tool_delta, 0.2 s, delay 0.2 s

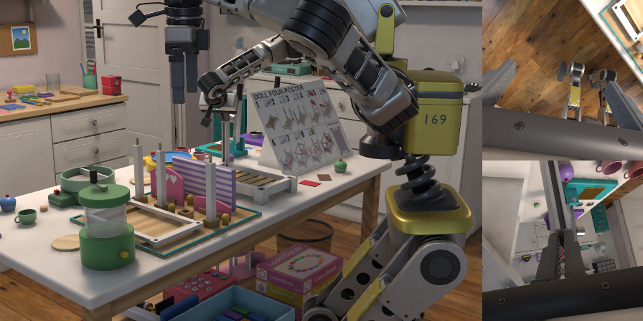R -50 385 1869, 17 60 78, -98 0 21, 6. L -102 180 1105, 0 100 0, 11 0 99, 110. Base. Camera 580, 0 27 96, 100 0 0

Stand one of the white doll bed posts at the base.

R500500500500500500533 L500500500 B500500500
